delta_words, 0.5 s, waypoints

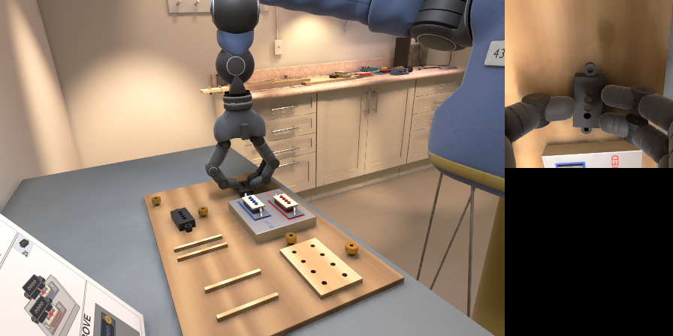R -37 294 659, 0 100 0, 96 0 27, 23, tips 0 -24 159, 15 21 161, -15 21 160. Camera 319, -2 36 93, 100 6 0

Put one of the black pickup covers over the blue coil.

R right 1 up 24 near 7 tipaway 0 close 15t500506497i500496498m500496499
